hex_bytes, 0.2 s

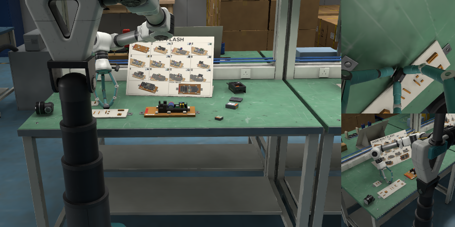R -298 575 1646, 9 89 -44, 24 -45 -86, 22, tips 0 -16 198, 16 8 199, -16 7 199. Base. Camera 1398, -1 35 94, 100 2 0

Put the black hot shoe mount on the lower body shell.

7F9845778800800800F5A8008008007F07FF800800800800800800800
